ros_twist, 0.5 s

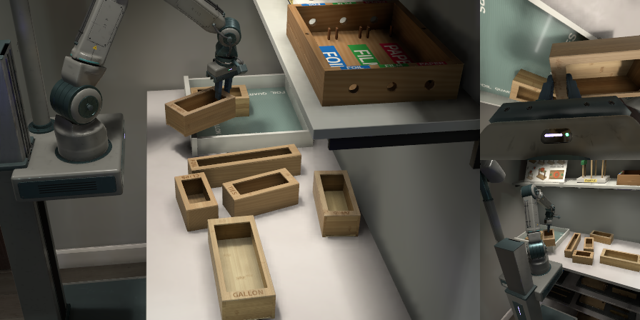R 492 177 166, -8 15 -99, -85 -53 -1, 24. Base. Camera 311 -1648 1081, 11 84 -54, 99 -13 0

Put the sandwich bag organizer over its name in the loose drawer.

twist: {linear: {x: 0.078, y: 0.231, z: 0.000}, angular: {x: 0.00, y: 0.01, z: -0.44}}
gripper: {position: 0.000}
cmd_vel: {linear: {x: 0.000, y: 0.000}, angular: {z: 0.000}}
